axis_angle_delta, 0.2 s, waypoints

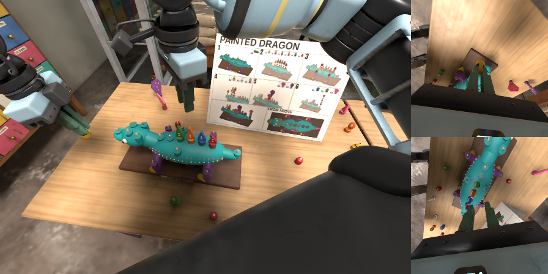R 475 -98 233, 1 0 -100, 99 11 1, 24. L 555 152 169, -4 -21 -98, 98 -21 0, 7. Base. Camera 199 -29 472, 56 -24 -80, -39 -92 0

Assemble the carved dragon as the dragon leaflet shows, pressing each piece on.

right position: -0.9 -6.2 0.2; rotation: -0.01 0.07 -1.00 8.0
left position: -1.9 -5.9 1.5; rotation: -0.01 0.00 -1.00 7.1; gripper: 0.0
base: 0.0 0.0 0.0
